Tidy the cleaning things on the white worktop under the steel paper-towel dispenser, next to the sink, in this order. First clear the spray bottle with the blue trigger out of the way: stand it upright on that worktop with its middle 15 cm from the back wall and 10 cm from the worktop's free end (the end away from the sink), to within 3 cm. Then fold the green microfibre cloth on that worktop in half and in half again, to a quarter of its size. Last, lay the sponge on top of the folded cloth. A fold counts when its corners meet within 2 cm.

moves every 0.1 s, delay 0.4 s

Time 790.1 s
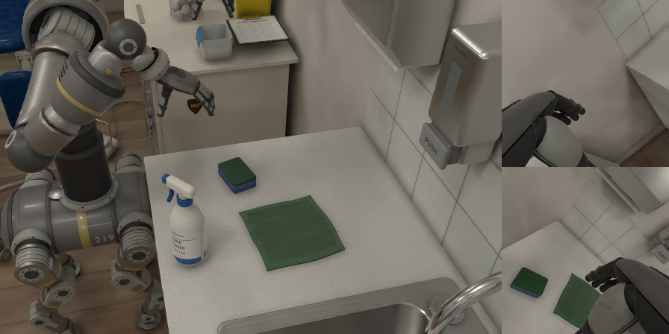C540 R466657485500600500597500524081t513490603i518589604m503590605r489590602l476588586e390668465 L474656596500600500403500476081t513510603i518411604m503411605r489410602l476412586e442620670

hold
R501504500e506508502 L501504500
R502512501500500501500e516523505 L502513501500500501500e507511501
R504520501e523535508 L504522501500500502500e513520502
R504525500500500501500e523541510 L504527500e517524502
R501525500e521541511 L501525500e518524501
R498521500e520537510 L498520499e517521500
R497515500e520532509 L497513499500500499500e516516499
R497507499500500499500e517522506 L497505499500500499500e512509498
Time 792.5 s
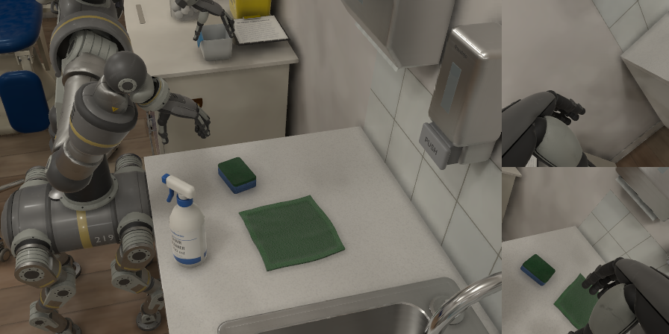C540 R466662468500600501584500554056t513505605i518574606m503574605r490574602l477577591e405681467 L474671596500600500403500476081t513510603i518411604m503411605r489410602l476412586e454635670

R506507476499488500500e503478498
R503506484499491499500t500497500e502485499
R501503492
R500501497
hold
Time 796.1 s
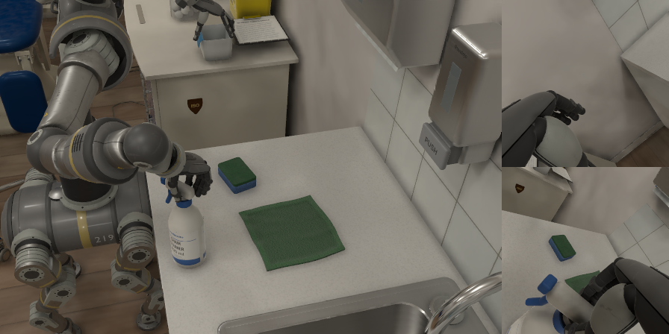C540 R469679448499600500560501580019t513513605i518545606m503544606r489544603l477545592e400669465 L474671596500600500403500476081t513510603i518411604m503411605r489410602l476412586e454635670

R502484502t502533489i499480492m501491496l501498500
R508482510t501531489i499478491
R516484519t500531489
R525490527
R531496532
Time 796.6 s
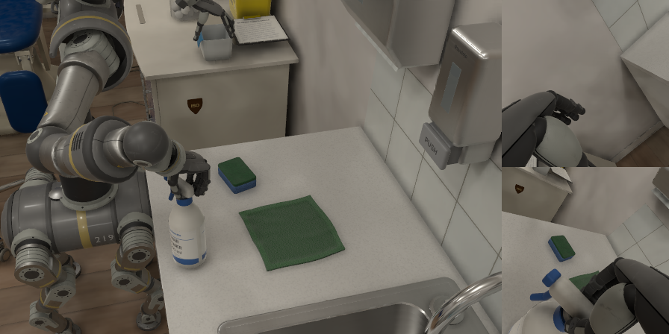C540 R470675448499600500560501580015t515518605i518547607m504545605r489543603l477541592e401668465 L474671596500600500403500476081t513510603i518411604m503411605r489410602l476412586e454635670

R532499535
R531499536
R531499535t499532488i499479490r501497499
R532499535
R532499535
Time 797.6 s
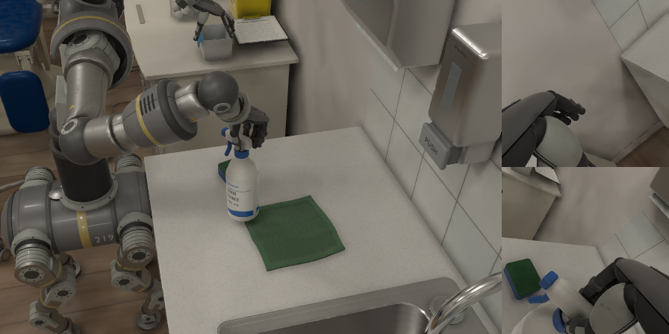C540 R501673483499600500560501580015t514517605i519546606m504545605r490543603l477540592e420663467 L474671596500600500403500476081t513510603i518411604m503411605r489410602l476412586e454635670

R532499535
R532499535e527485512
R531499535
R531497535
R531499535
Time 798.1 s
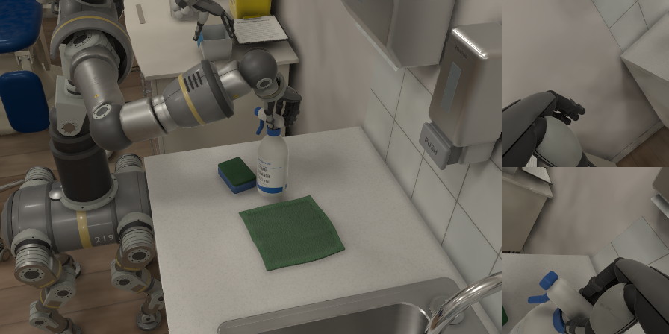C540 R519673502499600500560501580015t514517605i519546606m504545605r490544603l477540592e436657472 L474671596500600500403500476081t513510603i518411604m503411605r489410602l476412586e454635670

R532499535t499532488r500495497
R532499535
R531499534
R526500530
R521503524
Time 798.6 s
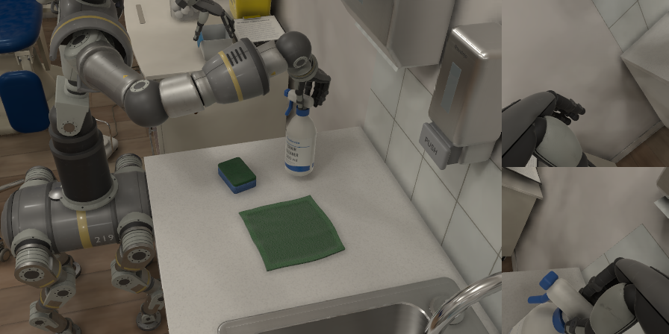C540 R536673522499600500560501580015t513517605i519546606m504545605r490544603l477540592e452649482 L474671596500600500403500476081t513510603i518411604m503411605r489410602l476412586e454635670

R514507515
R506511507
R501511502
R500508500
R499506500
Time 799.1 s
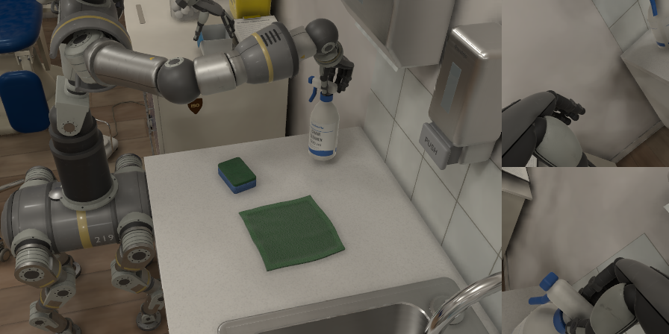C540 R550675537499600500560501580015t512517605i519545606m504545605r489543602l477540592e465645495 L474671596500600500403500476081t513510603i518411604m503411605r489410602l476412586e454635670

R499508500t505532488e498498499
R500507500
Rt508533489i497482491m500494498
hold
hold
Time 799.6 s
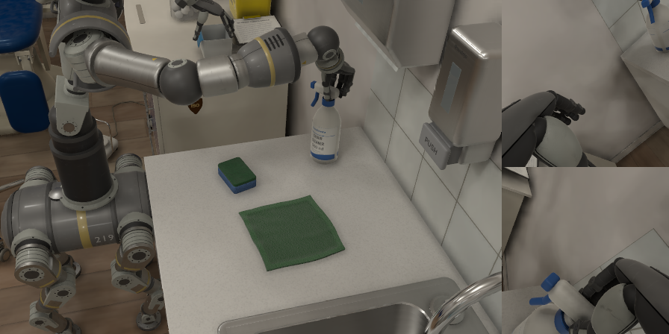C540 R550679537500600500560500580014t508517604i519544606m504544604r489543602l477540592e465646495 L474671596500600500403500476081t513510603i518411604m503411605r489410602l476412586e454634670

R500506499t508534488m500496498r501497499
hold
hold
Rt509534488m501496499
hold
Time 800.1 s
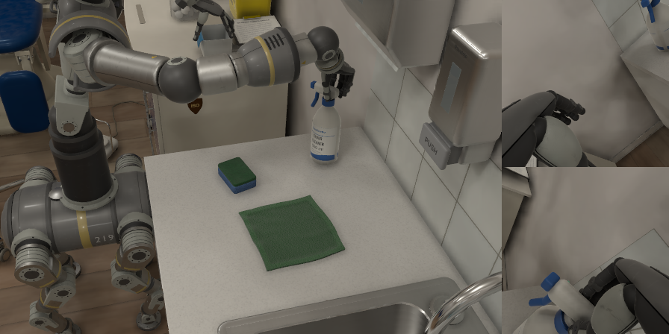C540 R550679537500600500560500580015t509516604i519544606m503543604r489542602l477540592e465646495 L474671596500600500403499476081t513510603i518411604m503411605r489410602l476412586e454635670

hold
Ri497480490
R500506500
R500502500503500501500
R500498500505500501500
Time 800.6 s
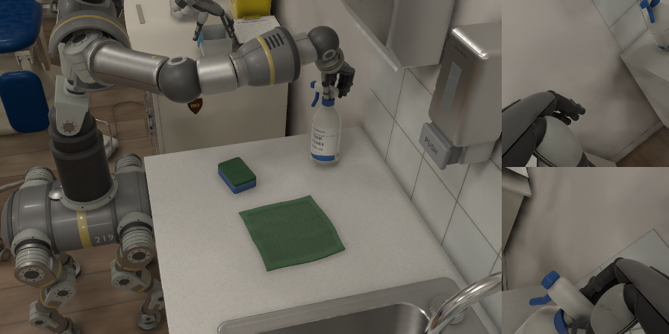C540 R550679537500600500560500580015t511517604i519545606m504544604r490542602l477540592e465646495 L474671596500600500403500476081t513510603i518411604m503411605r489410602l476412586e454635670

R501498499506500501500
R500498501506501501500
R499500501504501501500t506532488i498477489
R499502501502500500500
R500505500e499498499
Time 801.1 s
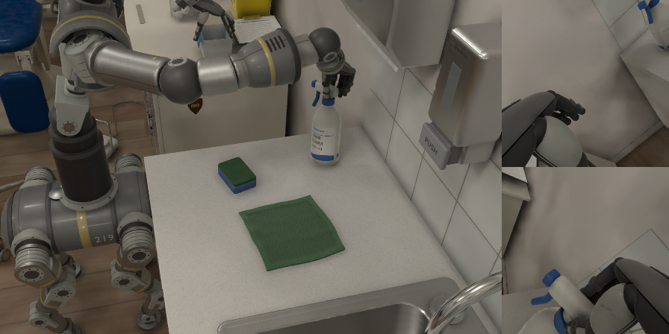C540 R550679538498600506560497580015t513518604i518546606m504544605r490542602l477540592e465646495 L474671596500600500403500476081t513510603i518411604m503411605r489410602l476412586e454635670

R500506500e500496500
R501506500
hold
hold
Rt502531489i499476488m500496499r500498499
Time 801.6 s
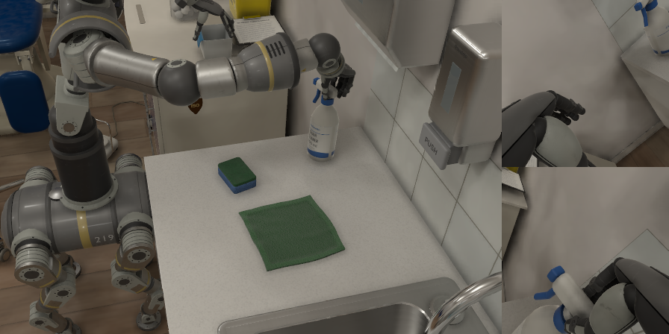C540 R550679538498599510561493579015t515518604i517547607m504544605r490540601l477540592e464646494 L474671596500600500403500476081t513510603i518411604m503411605r489410602l476412586e454635670

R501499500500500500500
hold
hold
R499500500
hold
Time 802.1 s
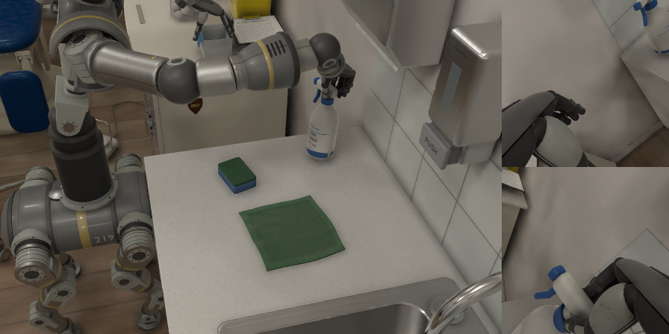C540 R550679538498600510561493579014t515518604i517547607m504544605r490540601l477540592e465646494 L474671596500600500403500476081t513510603i518411604m503411605r489410602l476412586e454635670

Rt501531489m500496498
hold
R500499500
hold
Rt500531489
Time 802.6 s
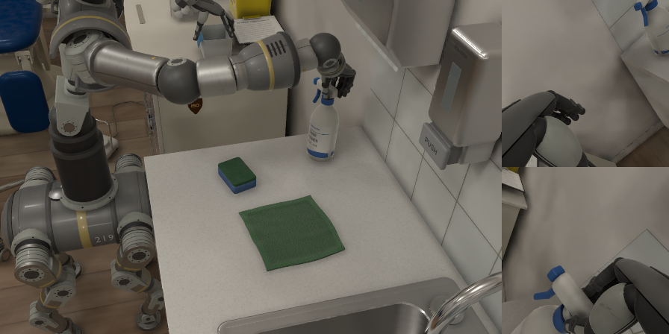C540 R550679538498599510561493579014t515518604i517547607m503544605r490540601l477540592e464646494 L474671596500600500403500476081t513510603i518411604m503411605r489410602l476412586e454635670

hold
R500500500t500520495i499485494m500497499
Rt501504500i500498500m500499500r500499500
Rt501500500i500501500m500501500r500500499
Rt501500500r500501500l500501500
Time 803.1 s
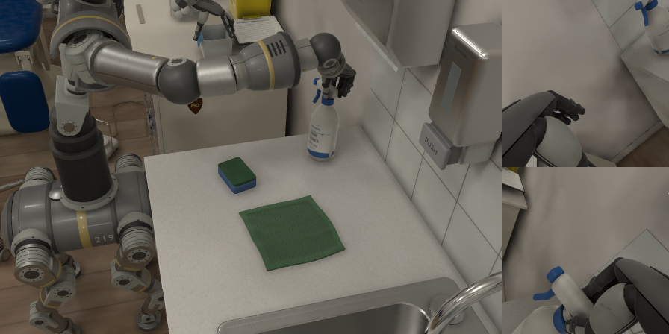C540 R550679538498599510561493579015t513518604i517547607m503544605r489540601l477540592e464646494 L474671596500600500403500476081t513510603i518411604m503411605r489410602l476412586e454635670

Rt500500499i500501499m500501499l500502500
Rm500502500r500502500l500503500
Rt501497499i500504500m500504500r500504500l500504500
Rt500497499i500509499m500511500r500512501l500508500
Rt499496500i500512499m500514500r500514501l500516500
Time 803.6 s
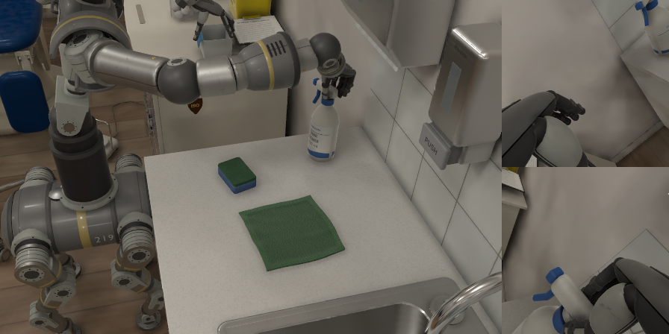C540 R550679538498599510561493579019t514515605i517549607m503545605r489541601l477541592e464646494 L474671596500600500403500476081t513510603i518411604m503411605r489410602l476412586e454635670

Rt498496500i500511499m500513500r500516501l499517500
Rm500509500r500512500l500512500
Rl500509500
R500501500t498501500
R498504498t498502500
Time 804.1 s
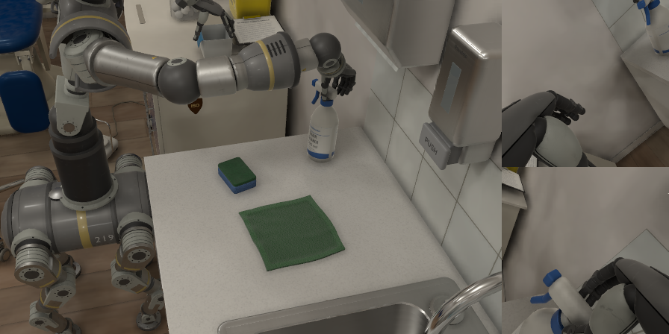C540 R550679538498599510561493579038t514509604i517560605m503559605r489556602l477557592e464646494 L474671596500600500403500476081t513510603i518411604m503411605r489410602l476412586e454635670

R498501497500500501500t499503501
R499488497t500503501
R499476497
R498473491t501502500
R497477480t501502500
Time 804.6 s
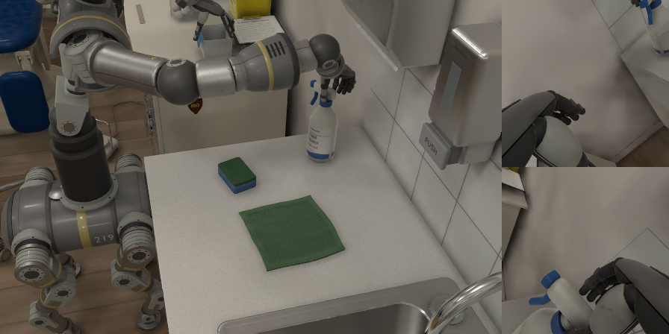C540 R550679537498599510561494579042t512509604i517563605m503564605r489563602l477565592e464646494 L474671596500600500403500476081t513510603i518411604m503411605r489410602l476412586e454635670

R496484465499501500500t501503500
R495492454499504500500t500503500
R495500450498507501500t500503500
R496510450497510501500
R497520453497513501500
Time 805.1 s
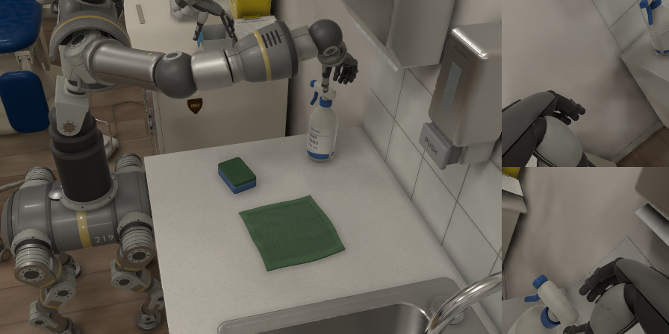C540 R548668528497600509561494579039t513512605i517563605m503564605r489563602l477565592e462642493 L474671596500600500403500476081t513510603i518411604m503411605r489410602l476412586e454635670

R498528457496515502500
R500534462496516502500
R501538466496516501500
R501541468496515501500
R501543470497513501500
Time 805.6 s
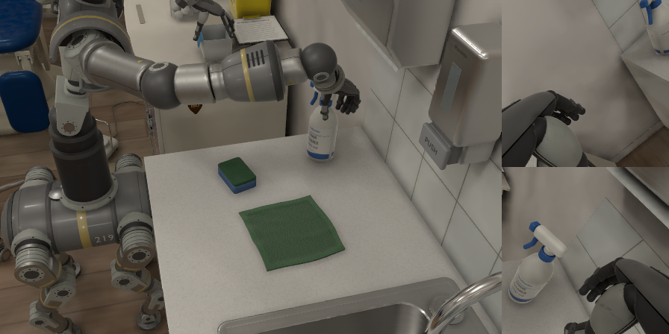C540 R547675501497600505576499564036t513515605i517563605m503564605r489563602l477565592e456645486 L474671596500600500403500476081t513510603i518411604m503411605r489410602l476412586e454635670

R502544473497511501500
R502544475498509501500
R502542478498506500500e505509502
R501537483499504500500e506506504
R501531490e506505505
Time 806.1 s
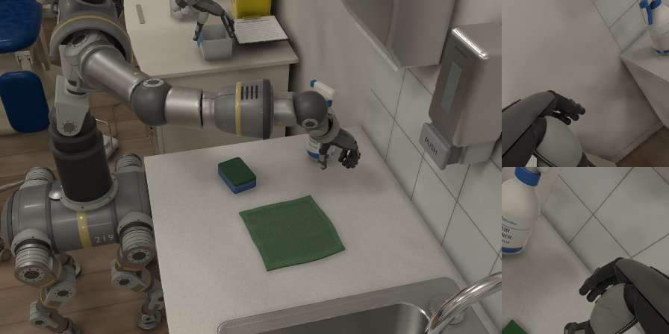C540 R547698484495600500591505542036t513515605i517563605m503564605r489563602l477565592e452652482 L474671596500600500403500476081t513510603i518411604m503411605r489410602l476412586e454635670

R500526495
R500523498
R500518500
R500509500
R500502500
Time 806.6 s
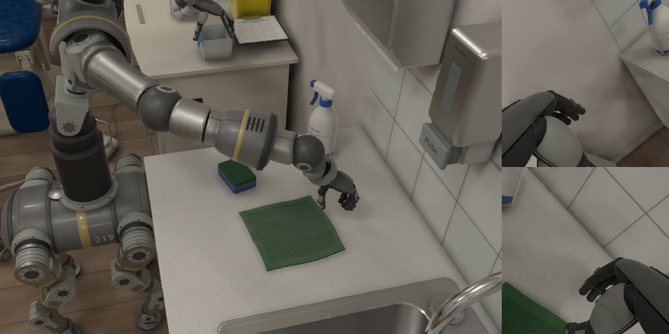C540 R548717476494600498593506535036t513515605i517563605m503564605r489563602l477565592e456657484 L474671596500600500403500476081t513510603i518411604m503411605r489410602l476412586e454635670

hold
hold
R498502499499501500500
R497504499
R497506499500501499500
R499509500e501500500
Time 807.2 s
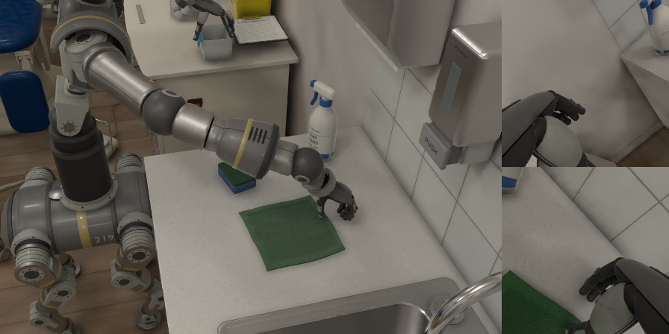C540 R548722476495600498593506536036t513515605i517563605m503564605r489563602l477565592e456659484 L474671596500600500403500476081t513510603i518411604m503411605r489410602l476412586e454635670

R500507500e503499502
R500504500
R500504500
Rt500501500i501501501
hold
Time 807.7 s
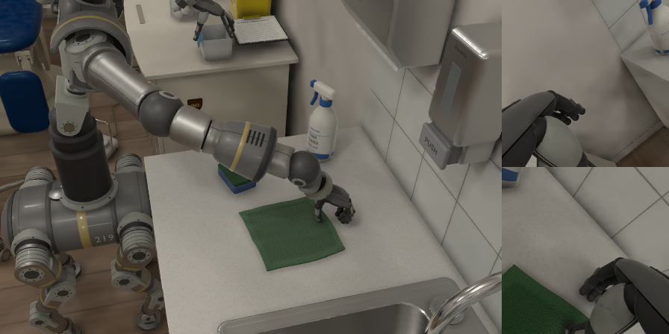C540 R547725475496600498594505534036t513515605i517563605m503563605r489563602l477565592e456658483 L474671596500600500403500476081t513510603i518411604m503411605r489410602l476412586e454635670

Rm501500501
Rt500503499i501499500m501499500r500499500
Rt500506500i500495500m500495500r500495500l500497499
Rm500495500
Rt500505500i500495500m500495500r500495500l500497500
Rt500505500i500494500m500495500r500496500l500495500
Rt500506500i500494500m500495500r500496500l500494500
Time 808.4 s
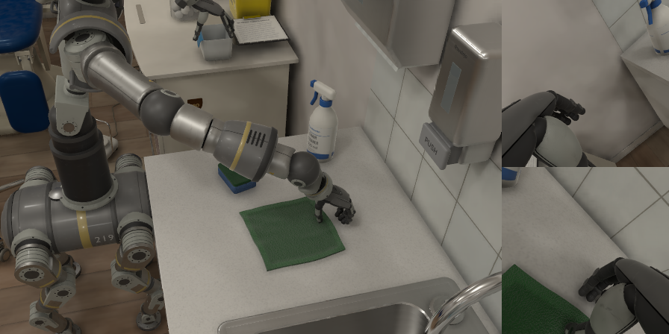C540 R547725475496600498594504534033t512516604i518561605m504562605r489562602l477564592e456658484 L474671596500600500403500476081t513510603i518411604m503411605r489410602l476412586e454635670

R499504499i500493500m500495500r500496500
Rt501505500i500492500m500495500r500496500l500495500
Rt501506500i500492499m500495500r500496500l500495500
Rt500506500i500491499m500495500r500496500l500495500
Rt500507499i500492499m500495500r500495500l500495500
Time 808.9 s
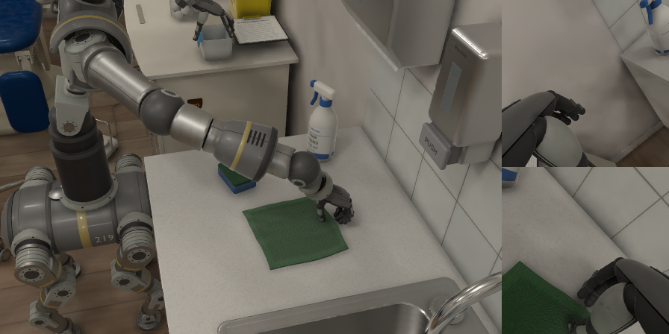C540 R547725476496600498594504534018t512523605i517555606m504553605r489554602l477557592e456658484 L474671596500600500403500476081t513510603i518411604m503411605r489410602l476412586e454635670

Rt500507499i500494500m500495500r500495500l500495500
R500503500t500507500i500495500m500495500r500495500l500495500
R500503500t500501500i500494499m500494500r500495500l500495500
Ri500494498m500494499r500495500l501495500
Rt501503499i500496499m500495499r500495500l501495500
